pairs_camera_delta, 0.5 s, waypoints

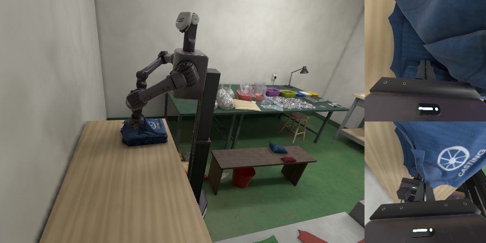R -332 -81 1451, -6 100 0, 84 5 55, 4. L -365 69 1455, -17 74 65, 94 -8 33, 2. Base. Camera 852, 9 -88 -46

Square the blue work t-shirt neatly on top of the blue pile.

R: position x=+0 y=+0 z=+0 grip=+1 | L: position x=-3 y=+4 z=+6 rotation rx=-4.3 ry=+0.2 rz=-1.4 grip=+14 | base forward=+0 left=+0 turn_left=+0.0
